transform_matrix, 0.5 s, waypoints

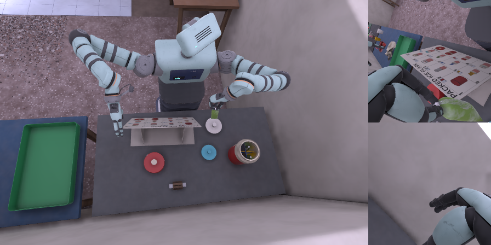R 420 -344 393, 34 0 -94, 94 0 34, 81, tips 13 -10 103, 18 89 104, 3 90 105. L 380 93 412, 30 13 -95, 23 95 20, 0, tips 13 -31 104, 14 -47 105, 5 -37 53. Base. Camera 686 -171 1172, -31 13 -94, 12 99 10
right matrix: -0.005 0.941 0.338 0.420 1.000 0.003 0.005 -0.344 0.003 0.338 -0.941 0.393; gripper: 0.081; thumb: 0.013 -0.010 0.103; index: 0.018 0.089 0.104; middle: 0.003 0.090 0.105
left matrix: -0.927 0.229 0.296 0.380 0.276 0.952 0.130 0.093 -0.252 0.202 -0.946 0.412; gripper: 0.000; thumb: 0.013 -0.031 0.104; index: 0.014 -0.047 0.105; middle: 0.005 -0.037 0.053
base: 0.000 0.000 0.000

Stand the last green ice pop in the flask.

right matrix: -0.005 0.940 0.341 0.419 1.000 0.004 0.004 -0.341 0.002 0.341 -0.940 0.394
left matrix: -0.927 0.229 0.297 0.379 0.276 0.953 0.128 0.096 -0.254 0.201 -0.946 0.413; thumb: 0.014 -0.041 0.100; index: 0.016 -0.037 0.101
base: 0.007 0.057 0.233
